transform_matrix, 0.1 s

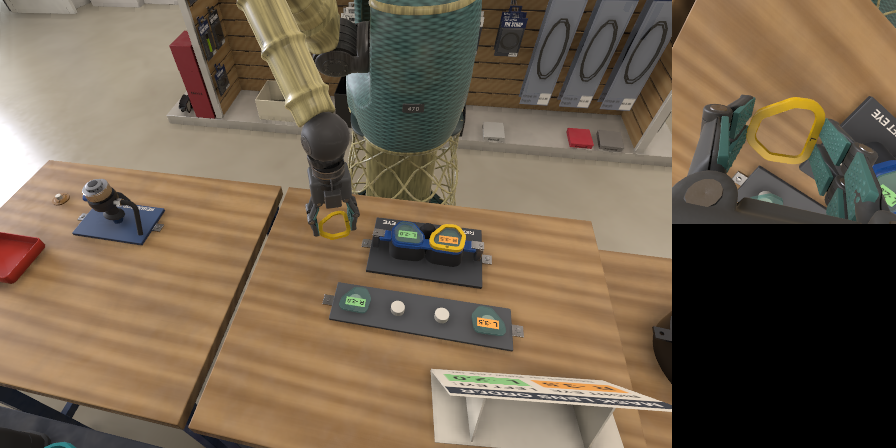R 619 -195 87, -1 -1 -100, -24 97 0, 70. Camera 1202 -102 758, -65 -10 -76, -8 100 -6
matrix: -0.971 -0.238 -0.008 0.619 -0.237 0.971 -0.005 -0.195 0.009 -0.003 -1.000 0.087; gripper: 0.070

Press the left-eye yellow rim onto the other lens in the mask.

matrix: -0.997 0.074 -0.010 0.621 0.074 0.997 -0.002 -0.170 0.010 -0.003 -1.000 0.099; gripper: 0.059
